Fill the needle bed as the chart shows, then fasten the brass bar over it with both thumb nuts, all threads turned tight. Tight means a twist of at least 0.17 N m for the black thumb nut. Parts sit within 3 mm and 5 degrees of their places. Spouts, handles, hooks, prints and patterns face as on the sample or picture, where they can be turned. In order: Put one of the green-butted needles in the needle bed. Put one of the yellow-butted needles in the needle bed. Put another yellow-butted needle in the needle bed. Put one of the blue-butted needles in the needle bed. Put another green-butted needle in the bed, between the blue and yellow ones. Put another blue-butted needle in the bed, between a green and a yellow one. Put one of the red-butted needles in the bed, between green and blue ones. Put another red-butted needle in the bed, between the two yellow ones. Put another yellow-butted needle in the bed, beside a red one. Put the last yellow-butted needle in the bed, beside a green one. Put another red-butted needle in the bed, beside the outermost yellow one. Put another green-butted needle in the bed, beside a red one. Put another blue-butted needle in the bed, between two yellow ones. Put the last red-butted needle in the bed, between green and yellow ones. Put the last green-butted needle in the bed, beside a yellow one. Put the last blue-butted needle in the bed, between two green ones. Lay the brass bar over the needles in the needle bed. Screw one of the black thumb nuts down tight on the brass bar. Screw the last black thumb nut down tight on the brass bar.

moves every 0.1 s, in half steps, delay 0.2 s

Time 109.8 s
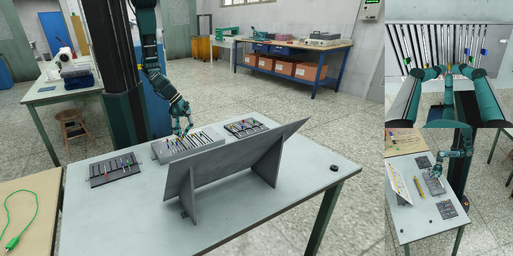C528 R479619463499599490400500509014t500485652i513507652m487507652e441559533

R559494477498476498500
R583502499500462498500
R600510524504450499500
R611512538506446501500
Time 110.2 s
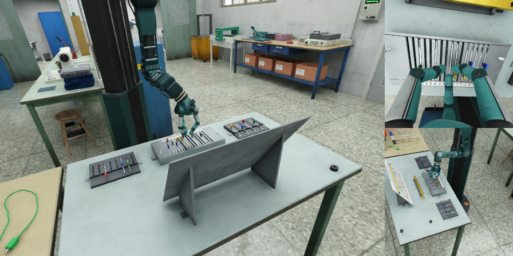C528 R488617457501599487400501496014t500485652i513507652m487507652e442561526

R617508539506446501500
R616502545506448501500
R612500554506450501500
R604498566507452503500
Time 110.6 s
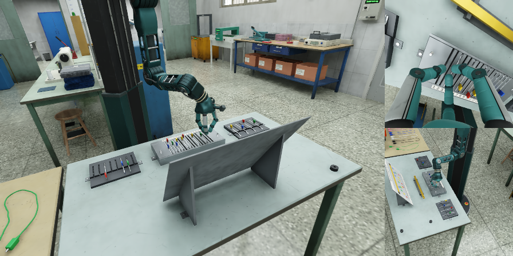C528 R512619465504600491409500458014t500485652i513507652m487507652e447562512

R596498576507454503500
R582500580507458505500
R566504579507462505500
R544512563505472505500
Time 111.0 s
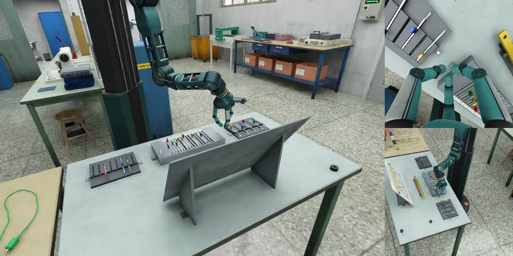C528 R533619479503600497428500430014t500485652i513507652m487507652e460561503

R526522540503482504500
R512532520
R503538507
R500532500502500500500
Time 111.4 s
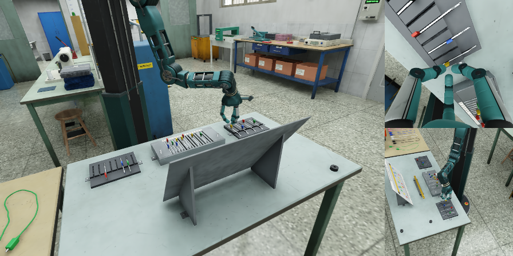C528 R542622490500600499443499418014t500485652i513507652m487507652e470559501

R500520498
hold
hold
hold
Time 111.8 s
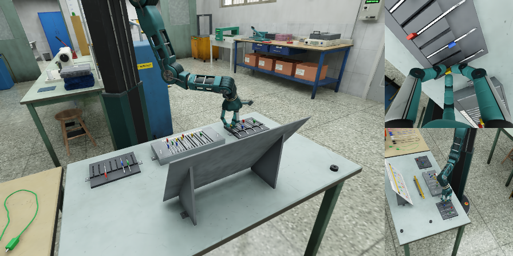C528 R542628491500600500443500418014t500485652i513507652m487507652e472559501

R500500500t500504500i497498500m503498500
R502500500m504498500
R504500499t500504500
Rt500504500i496498500m504498500
Rt500504500m504498500
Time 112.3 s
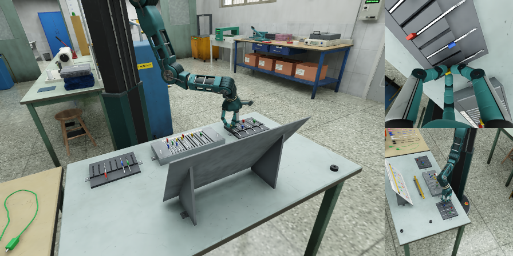C528 R542628491500600500443500418008t500488652i511506652m490506652e472559501

Rt500499500i499499500m500500499
Rt500503498i497498498m505497497
Rt500506496i493496495m509495494
R500494500t500508496i492495495m510494495
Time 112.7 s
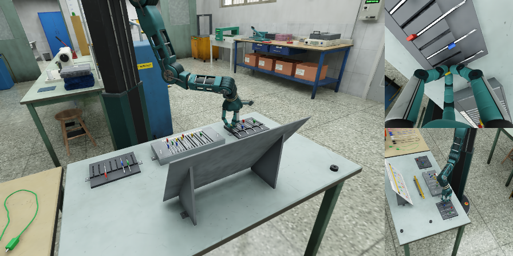C528 R542628491500600500443500418006t500488653i509505653m490506653e472559501

R500484500
R500466500
R498452498
R487450494
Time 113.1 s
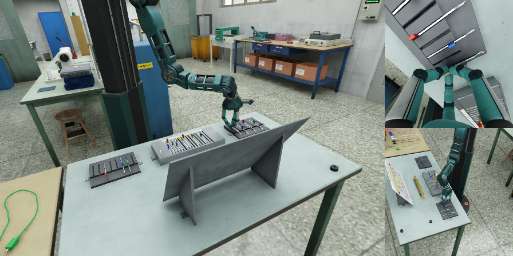C528 R542625491500600500443500418003t500490652i508504651m492505652e472559501

R471458487
R444474474498500498500
R419490460
R399498452498500498500
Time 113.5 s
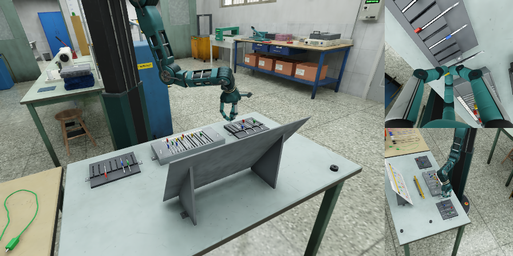C528 R539616489500600500443500418003t500490652i508504651m492505652e469559501

R391500449496500501500
R393500451496500501500i494496497m508494495
R404502453496500501500i495496497m508494495
R428506465m508494495
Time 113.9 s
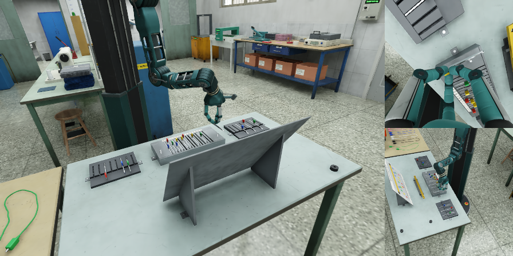C528 R517615479502600498443499418003t500490652i508504651m492505652e455562505

R453512476i494496497m508494495
R477520486i495496497m508494495
R491526496i495496497m508493495
R498522500i495496497m508493495
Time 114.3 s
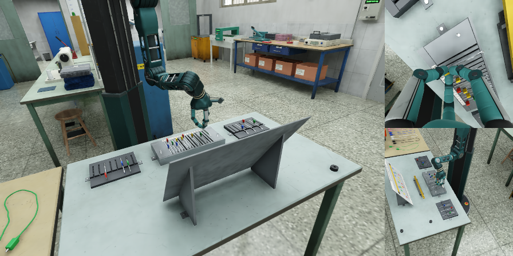C528 R503617472502600497442499418003t500490652i508504651m492505652e449562510

R500514500i495496497m508493495
Ri495496496m508493494
Ri495496496m508493494
Ri495496497m508493495
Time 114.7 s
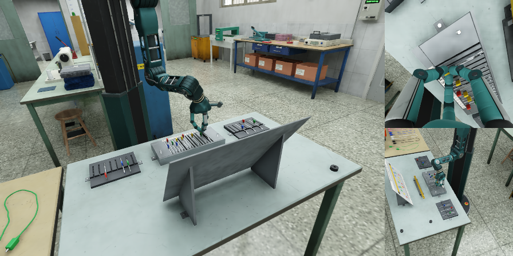C528 R503621472501600497443498418003t500490652i508504651m492505652e449562510

Ri495496497m507493495
Ri495496497m507493495
Ri495496497m507493495
Ri495496497m507493495
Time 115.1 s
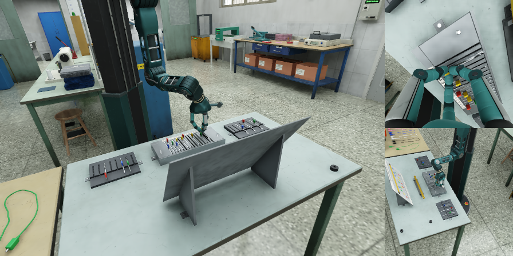C528 R503621472501600497443498418003t500490652i508504651m492505652e449562510

R502502498507500503500i495496497m507493495
R503504495513500506500i495496497m507493495
R503508495513500506500i495496497m507493495
R502510498i495496497m507492495
R500512500t500507496i495496497m507492495
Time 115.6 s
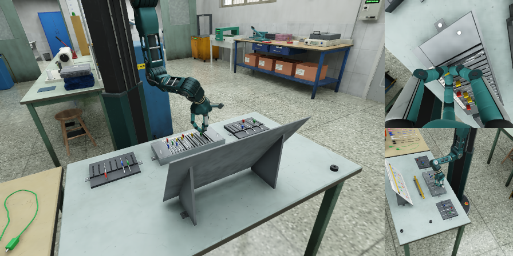C528 R503621472499600502443501418003t500490652i508504651m492505652e451562507

R498512502i495496497m507492495
R498508502i495496497m507492494
R500504500i496496498m507492495
Ri496496497m507492495
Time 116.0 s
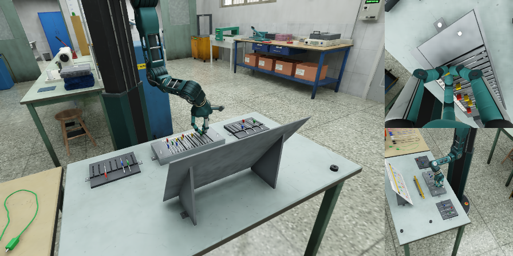C528 R503624472498600504443502418003t500490652i508504651m492505652e452562506

Ri496496497m507492495
Ri496496497m507492495
Rt500504499i498498499m504496498
Rt500499500i500500501m501500500
R500502500i501501500m499500500
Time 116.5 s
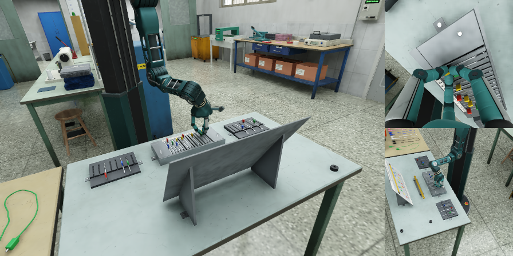C528 R503624472498600504443502418003t500490651i508504651m492505652e452562506

Rt500498500i501501500m499501500
Rt500498499i502501499m498501499
Rt500498500i503501500m498501500
Rm498501500
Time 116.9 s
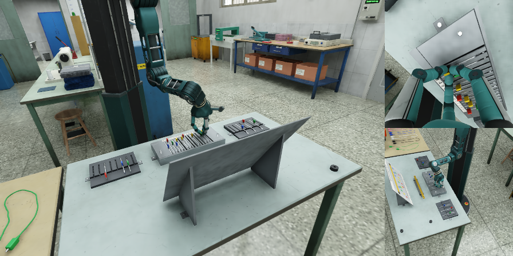C528 R503624472498600504443502418006t500488652i509505651m490505652e452562506

Ri502501500m498501500
Rt500499501i502501501m498501501
Rt500498500i502501501m498501500
R500496500i502501501
R500492500t500499500
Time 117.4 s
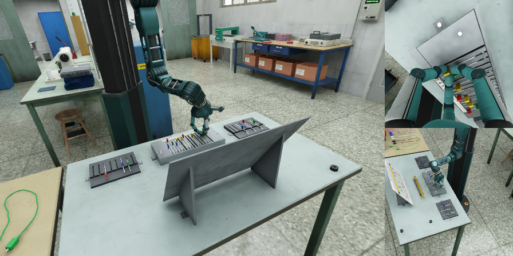C528 R503624472498600504443502418012t500486652i512507652m488507652e452562506

R500484500
R500474502
R507472507
R521480512
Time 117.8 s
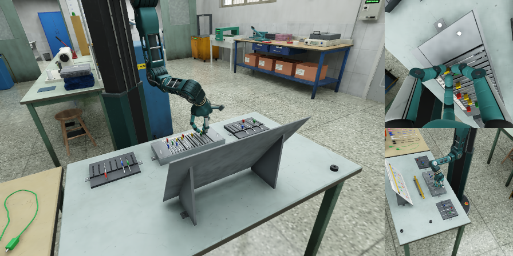C528 R503622472498600504442502418015t500484652i513508652m487508652e452562506

R543490522
R568496538498500498500
R587500551
R598502557
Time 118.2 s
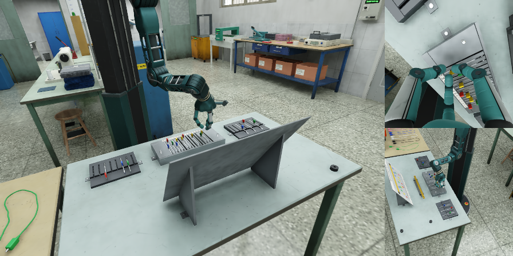C528 R510618475498600504443502418015t500484652i513508652m487508652e453562505

R605502560500500498500
R607500561498500498500
R607500561
R605502562499500496500
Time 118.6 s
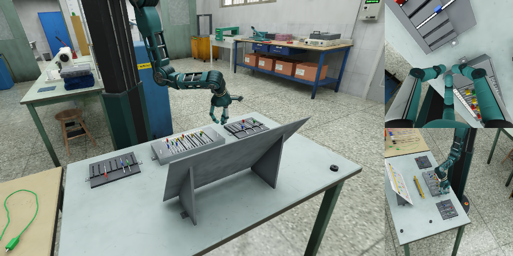C528 R530619487498600502443501418015t500484652i513508652m487508652e461561503

R601502558499500496500
R591502552
R571508540500500498500
R546520526
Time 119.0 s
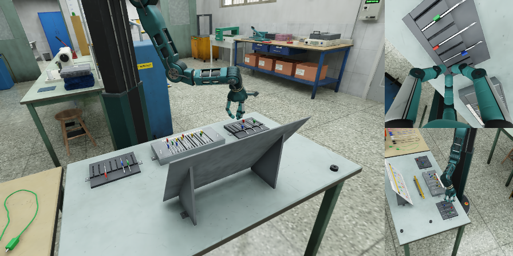C528 R552619499499600500443500418015t500484652i513508652m487508652e477557502

R523530512500500498500
R509536504
R502532502
R500522500
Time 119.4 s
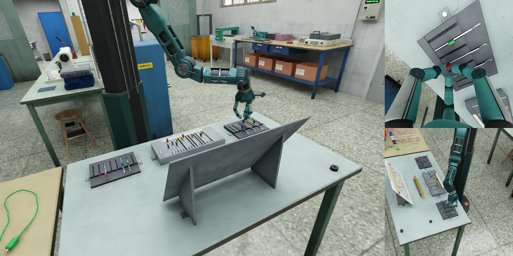C528 R561624504499600500443500418015t500484652i513508652m487508652e487553502

R500510498
R500504498
hold
hold
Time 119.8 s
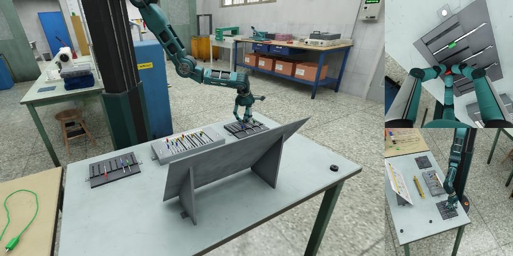C528 R561628504500600500443500418015t500484652i513508652m487508652e489552502

hold
Rt500505500i496498500m503498500
hold
Rt500505500i496498500m504498500
Rt500505500i496498500m504498500
Rt500505500i496497500m504498500
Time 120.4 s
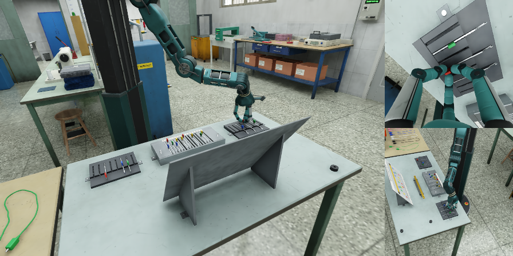C528 R561628504500600500443500418010t500488652i511506652m488507652e489552502

Rt500502499i497498498m502499498
Rt500504496i493496495m507496495
Rt500507495i490494493m510494493
R500498500i492496495m509495495
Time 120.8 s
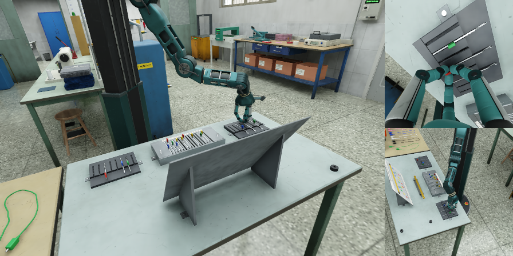C528 R561628504500600500443500418005t500490653i509505653m490506653e489552502

R500492500
R498478500i494497497
R498460500
R496450499
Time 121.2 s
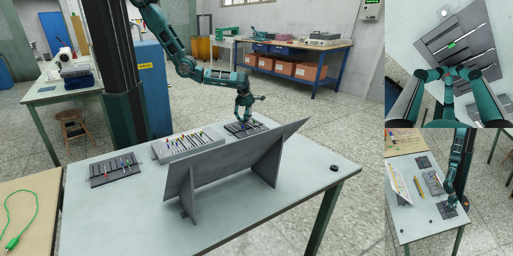C528 R561627504500600500443500418003t500491652i507504651m491505651e488552502

R487450494
R466460484
R442478472498500498500
R422492462
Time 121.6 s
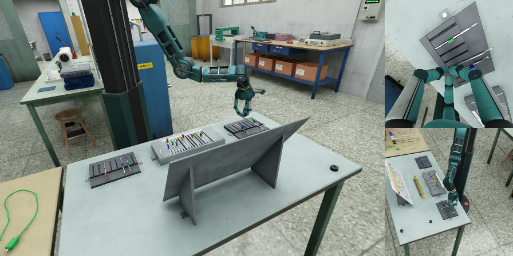C528 R560618504500600500443500418003t500491652i507504651m491505651e485554503

R404500455496500499500
R395502449
R393504449496500501500
R395502449m507494496
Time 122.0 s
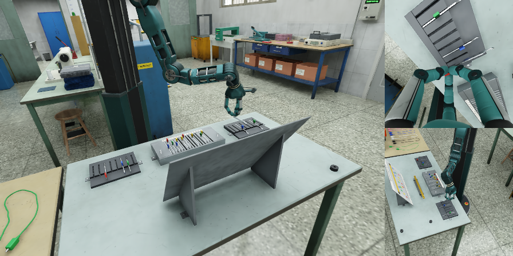C528 R544615496502600498443500418003t500491652i507504651m491505651e470559503

R395502449496500501500m507494496
R399502450496500499500m507494496
R406502455m507494496
R426504465m507494495
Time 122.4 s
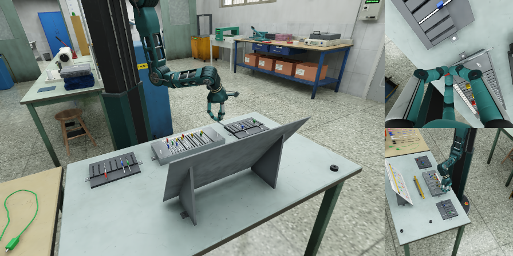C528 R522615486502600496443498418003t500491652i507504651m491505651e454562507

R451508477i495497497m507494495
R473516487496500503500m507493495
R491524494m507494496
R497524496m507493496
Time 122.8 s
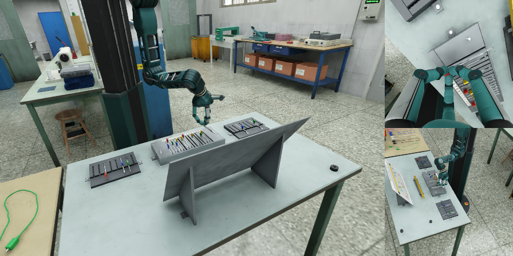C528 R505616478503600496443498418003t500491652i507504651m491505651e446562512

R500518498m507493496
Rm507493495
Rm507493495
R502500500m507493495
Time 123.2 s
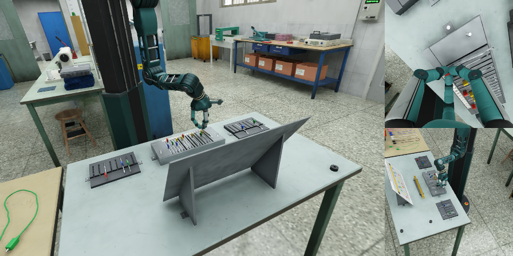C528 R504620478502600494443497418003t500491652i507504651m491505652e446562513

Rt500506497i497498498m505494496
Rt500505498i499499499m504495497
Rm504495497
Rm505494497
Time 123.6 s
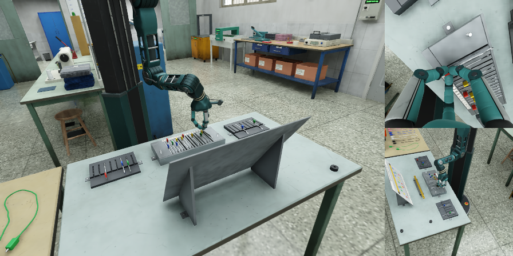C528 R504621477502600494443496418003t500491652i507504651m491505651e446562513

R500502500504500501500i498498499m505494497
R502504498509500502500m505494497
R504506497513500506500m505494497
R504508497511500506500m505494497
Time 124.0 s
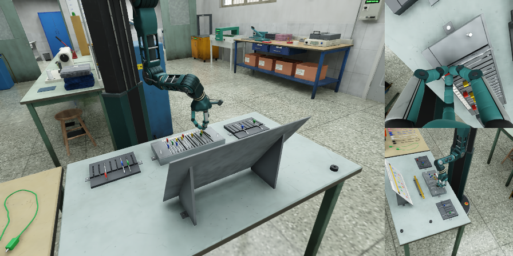C528 R504621478502600495443497418003t500490652i508505651m491505652e446562513

R502510498509500504500m505494496
R500512498507500503500i498498499m505494496
R500510498504500501500t499506497i498498499m505494496
Ri498498499m504494497
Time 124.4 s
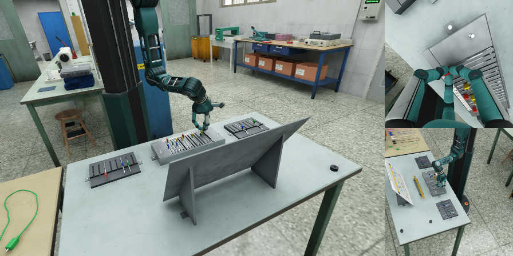C528 R505623477499600503443502418003t500490652i508505652m491505652e450562509

R500502500i499498499m504494497
Rm504494497
Rm504494497
Rt500504498m503495498
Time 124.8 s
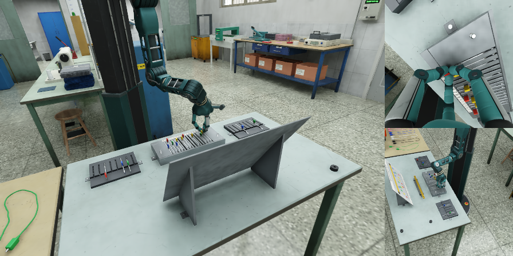C528 R505624477498600505443503418003t500490652i508505652m491505651e451562508

Rt500501499i500499500m501498499
R500502500t500499500i501500500m499500500
Rt500499500i501501500m499501500
Rt500498500i502501500m498501500
Rt500498500i503502500m498501500
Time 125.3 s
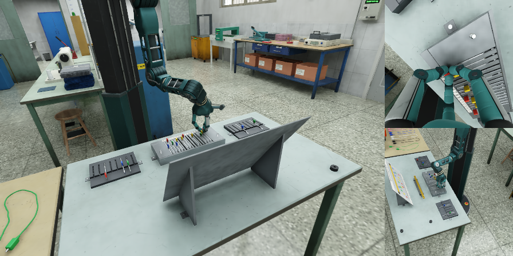C528 R505624477498600505443503418005t500489652i508505652m490506652e451562508

Rt500497500i503502500m497502500
Rt500497500i503502500m498501500
hold
hold
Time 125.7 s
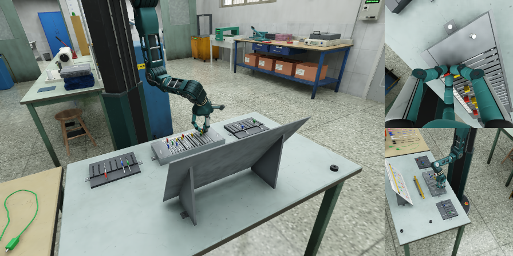C528 R505624477498600505443503418010t500487652i511506652m488507652e451562508

Ri501501501
Rm499500501
R500498500
R500494500t500499500
R500488500
R500476500
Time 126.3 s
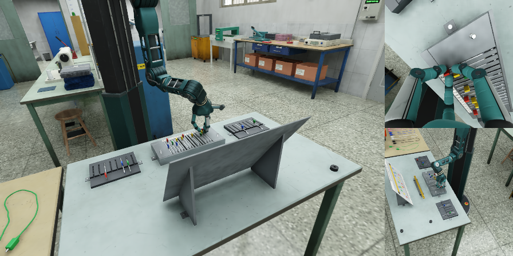C528 R505624477498600505443503418015t500485652i513508653m486508653e451562508

R499470496498498500500
R498478480494496499500
R498490460487492496500
R494496428477486494500
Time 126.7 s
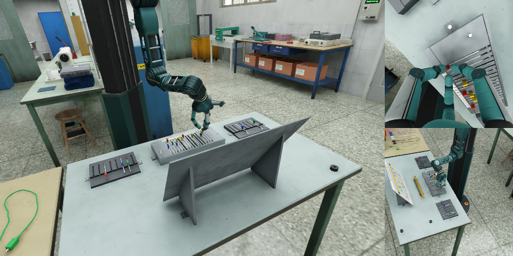C528 R504619476498600504444502417016t500484652i513508653m486508653e451562508

R488500403466478492500
R479502388460472495500
R468504386461468499500
R458502384462464505500
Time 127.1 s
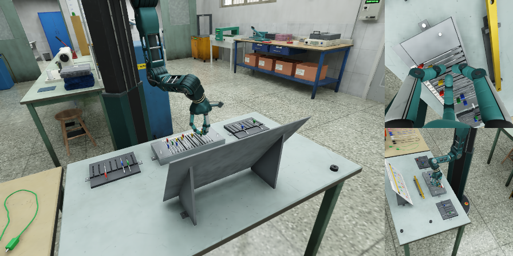C528 R503619459504599485454488412016t500484652i513508653m486508653e452562505

R448498388463462509500
R439496391466458513500
R428496400473454517500
R415498408478448523500
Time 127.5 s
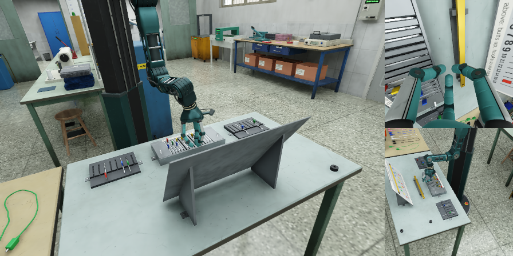C528 R493618435508592461479463410016t500484652i513508653m486508653e454562500

R404500421485446527500
R392500437493444530500
R383500453502444532500
R377502474512446532500
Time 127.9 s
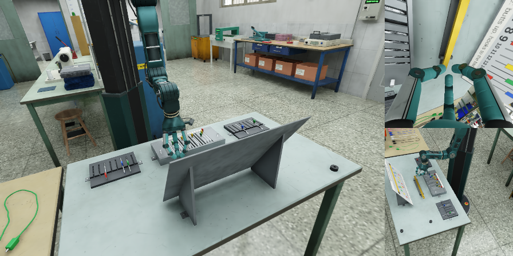C528 R474618416510587452520451415016t500484652i513508653m486508653e454561493

R374504491522448532500
R376502509530452529500
R380500523533456524500
R391500537538464519500
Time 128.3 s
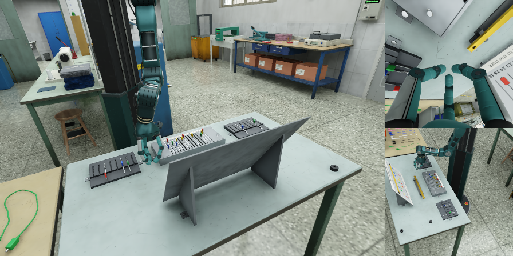C528 R449619412508594466560469427016t500484652i513508653m486508653e451559486

R407504546539470515500
R432512539530480511500
R458522526520488506500
R482532512509494504500
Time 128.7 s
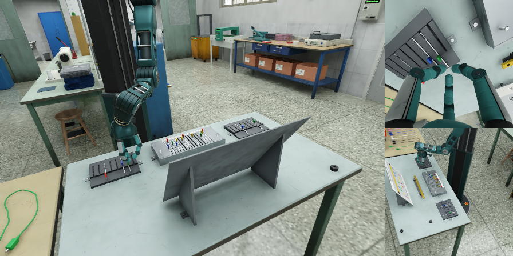C528 R427619421502600494580494440016t500484652i513508653m486508653e446557480

R495538505
R500532502500500502500
R500518500
R500506498500500500500
